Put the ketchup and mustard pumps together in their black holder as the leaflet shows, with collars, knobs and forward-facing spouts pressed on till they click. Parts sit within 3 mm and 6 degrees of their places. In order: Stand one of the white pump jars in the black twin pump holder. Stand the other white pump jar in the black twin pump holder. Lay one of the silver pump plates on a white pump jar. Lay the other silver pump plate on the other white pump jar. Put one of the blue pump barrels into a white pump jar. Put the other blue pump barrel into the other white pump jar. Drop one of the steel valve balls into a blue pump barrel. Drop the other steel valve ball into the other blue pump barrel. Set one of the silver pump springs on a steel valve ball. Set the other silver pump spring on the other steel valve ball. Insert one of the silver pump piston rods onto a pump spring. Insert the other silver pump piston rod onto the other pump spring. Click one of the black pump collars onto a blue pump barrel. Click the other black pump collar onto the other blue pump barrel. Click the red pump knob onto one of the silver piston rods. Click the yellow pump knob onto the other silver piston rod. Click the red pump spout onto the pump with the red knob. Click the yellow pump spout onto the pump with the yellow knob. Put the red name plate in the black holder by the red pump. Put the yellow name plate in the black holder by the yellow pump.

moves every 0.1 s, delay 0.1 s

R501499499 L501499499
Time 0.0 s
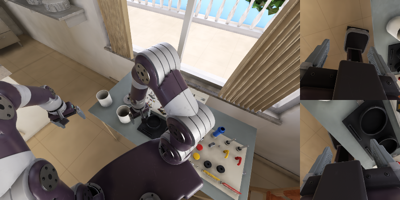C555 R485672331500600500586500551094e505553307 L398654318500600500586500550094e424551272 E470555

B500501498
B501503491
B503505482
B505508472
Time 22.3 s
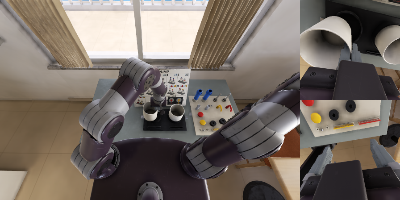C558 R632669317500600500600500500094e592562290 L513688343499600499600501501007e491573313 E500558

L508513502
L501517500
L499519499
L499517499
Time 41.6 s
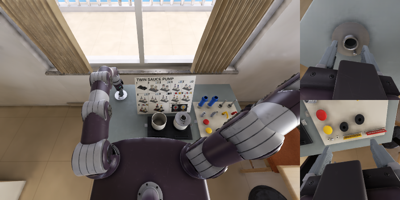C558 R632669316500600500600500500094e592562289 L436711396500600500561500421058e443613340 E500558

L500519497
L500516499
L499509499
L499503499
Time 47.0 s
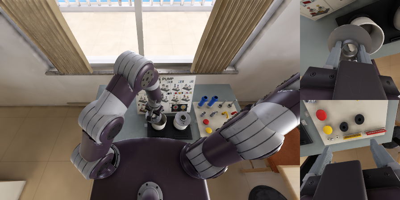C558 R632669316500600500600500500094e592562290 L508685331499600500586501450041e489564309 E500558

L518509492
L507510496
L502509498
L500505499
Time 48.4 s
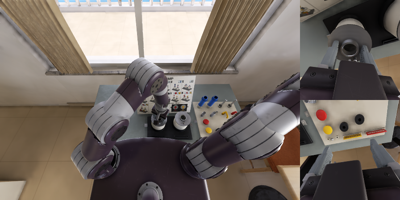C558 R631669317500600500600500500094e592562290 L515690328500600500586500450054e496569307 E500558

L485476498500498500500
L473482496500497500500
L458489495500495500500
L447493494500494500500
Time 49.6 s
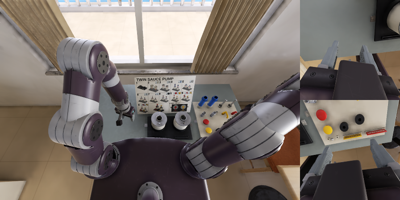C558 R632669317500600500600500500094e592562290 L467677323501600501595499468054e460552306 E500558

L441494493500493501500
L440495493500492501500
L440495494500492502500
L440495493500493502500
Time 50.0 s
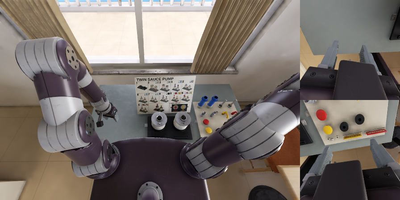C558 R632669317500600500600500500094e592563290 L440674321502600500598498479054e443550302 E500558

L440495493499493501500
L440495494499493501500
L440494494500493502500
L440494494500493502500
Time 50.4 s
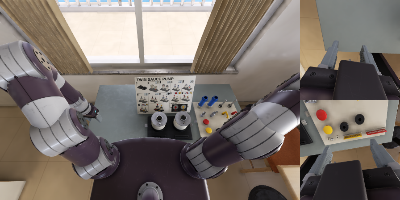C558 R632669317500600500600500500094e592563290 L415672318502600500599498490054e429550297 E500558

L441495494499493502500
L444495494499494501500
L455496495500495501500
L467497496500496501500
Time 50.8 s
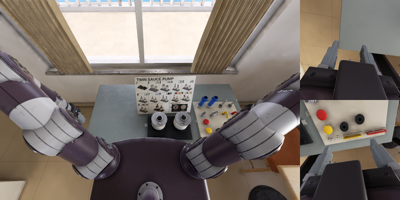C558 R632669317500600500600500500094e592562290 L395670316501600500600499498054e417553293 E500558

L482498498
hold
hold
hold
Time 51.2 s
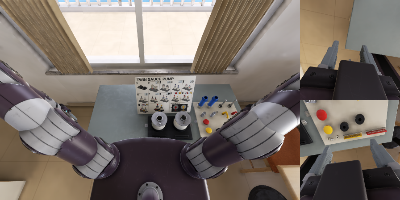C558 R632669317500600500600500500094e593562290 L383669315501600500600499503054e414554291 E500558

hold
hold
L500501500
hold
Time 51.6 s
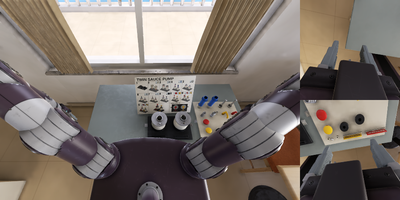C558 R632669317500600500600500500094e592562290 L383669315501600500600499502054e414554291 E500558

hold
L500499499
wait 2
B499493500
B497481501
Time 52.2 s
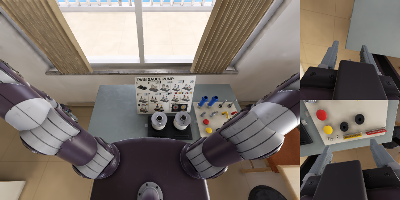C558 R632669317500600500600500500094e592562290 L383670315501600500600499502054e413554292 E500558

B494467502
B492455502
L506496498500500501500 B491445502
B490439502
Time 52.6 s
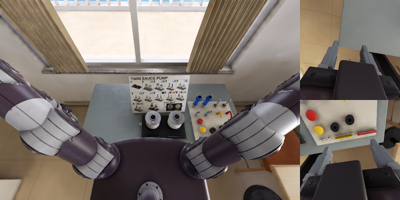C558 R633669316500600500600500500094e591563290 L385670315501600500600499502054e413554292 E500558

B489437503
B489438503
B490442502
B492449502
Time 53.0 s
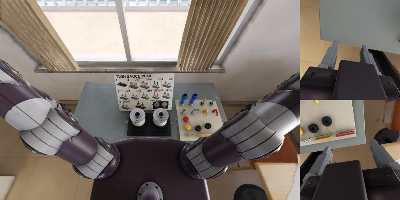C558 R632669317500600500600500500094e589562291 L383669315500600500600500502054e410554292 E500558

B494460502
B495473501
B497487500
hold
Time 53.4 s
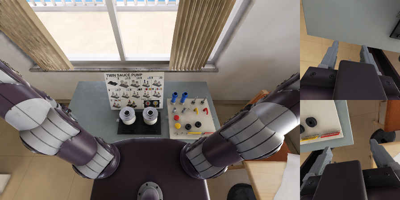C558 R631670317499600500600501500094e589562290 L382669315500600500600500503054e410555292 E500558

hold
hold
hold
hold
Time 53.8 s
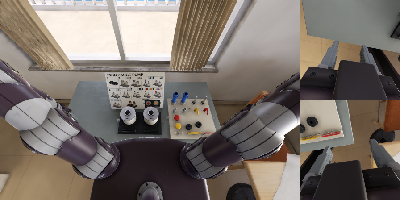C558 R632669317500600500600500500094e593562290 L384670315501600500600499502054e415554292 E500558

hold
hold
hold
R487501508500500500460
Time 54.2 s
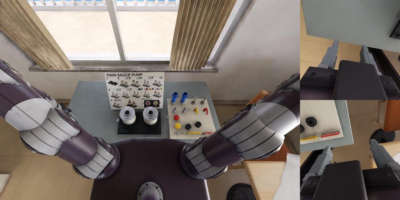C558 R632669317500600500600500500094e592562290 L383670315500600500600500502054e413554292 E500558

R476503518500500500460
R465504527500500500470
R459505531
R455505533
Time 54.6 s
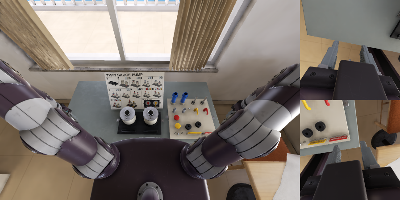C558 R621671325500600500600500500050e588562294 L383670315500600500600500502054e413554292 E500558

R455505534
R455506534
R455506533
R455506533
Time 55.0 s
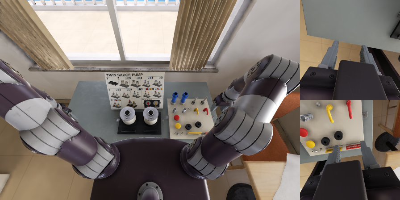C558 R602673339500600499600500500050e579562303 L384670315500600500600500502054e414554292 E500558

R456506533
R456506534
R455506534
R455506533
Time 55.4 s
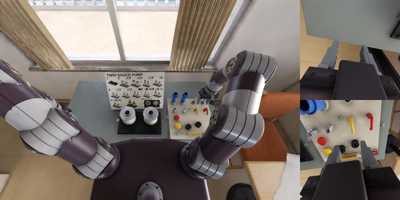C558 R584676353500600499600500500050e570565311 L384670315500600500600500502054e414554291 E500558

R456506533501500500500
R456506534
R456506534
R457506533
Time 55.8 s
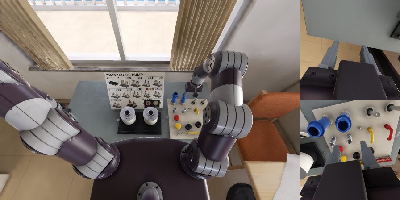C558 R565679366501600499600499500050e559570320 L384670315500600500600500503054e414554291 E500558

R460505531
R468504525
R477503517
R489501509
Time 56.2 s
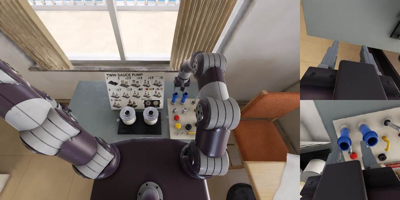C558 R551680377501600499600499500050e550577327 L384670315500600500600500502054e414554291 E500558

hold
R501499500
hold
hold
hold
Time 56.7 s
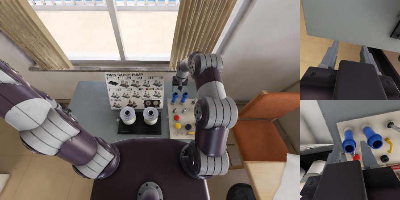C558 R548681380500600500600500500050e549578328 L384670315500600500600500503054e414554291 E500558

hold
R502499499
hold
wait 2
R498507492
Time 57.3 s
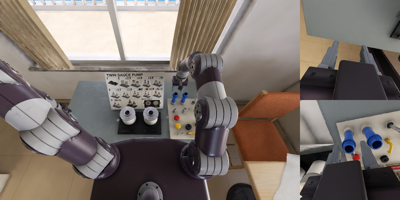C558 R548681380500600500600500500050e549578328 L384670315500600500600500503054e414554291 E500558

R496515486
R497519488
R499518494
R500512498
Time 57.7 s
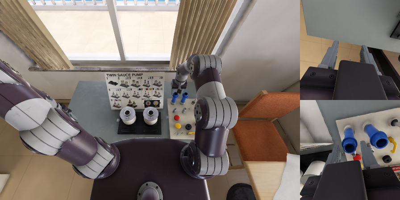C558 R547686376500600500600500500050e548580328 L384670315501600500600499502054e414554291 E500558

R501505499
hold
R501499498500499500460
R501498499500499500460
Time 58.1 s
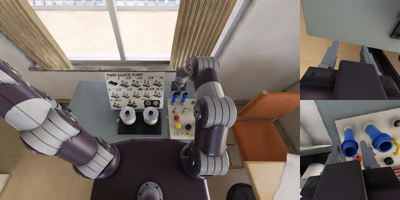C558 R547690376500600500600500500050e548582329 L384670315500600500600500502054e414554291 E500558

R501499499500500500462
hold
hold
hold
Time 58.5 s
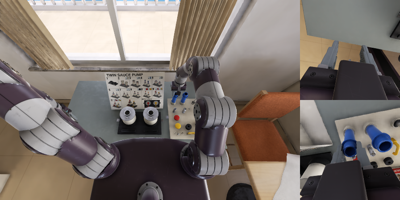C558 R547689376500600500600500501031e548582329 L384670315500600500600500503054e414554291 E500558

R500488499
R500477499
R499467499
R496462498
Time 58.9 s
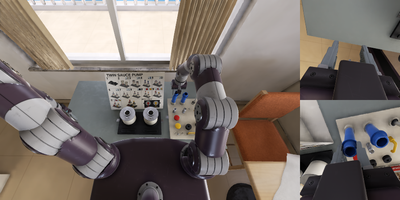C558 R547684376500600500600500501031e548579327 L384670315500600500600500502054e414554291 E500558

R487459494
R477458490
R469459485
R463461483
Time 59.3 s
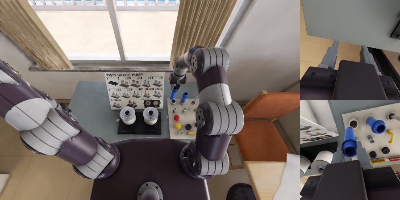C558 R541669374500600500600500501031e545568321 L384670315500600500600500503054e414554291 E500558

R457468481
R453475479
R450482478
R449486477
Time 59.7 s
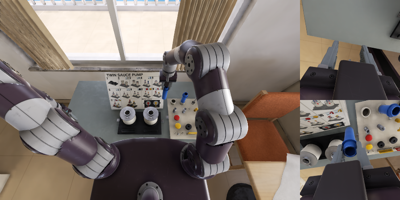C558 R522655365501600500600499501031e537559312 L384670315500600500600500502054e414554291 E500558

R448490477
R447492476500500501500
R447495476
R447497476
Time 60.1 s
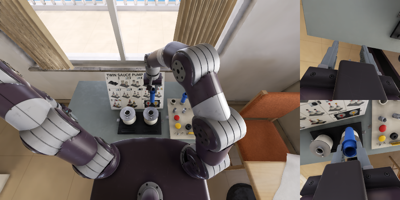C558 R500651355501600500600499501031e528556305 L384670315500600500600500502054e414554291 E500558

R447499476
R447500476
R448501477
R451503478
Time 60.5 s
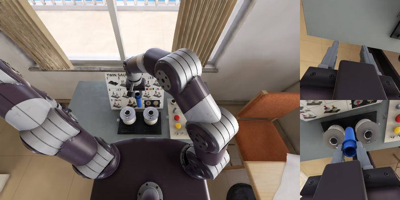C558 R479651345501600500600499501031e517558301 L384670315500600500600500502054e414554291 E500558

R461504482
R472503487
R486502492
hold
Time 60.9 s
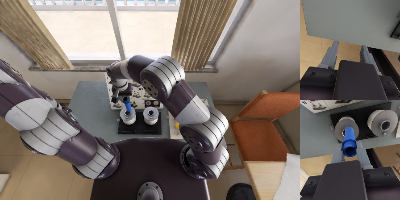C558 R464653339501600500600499501031e509561299 L384670315500600500600500502054e415554292 E500558

hold
R501498499
R500499498
R497503495
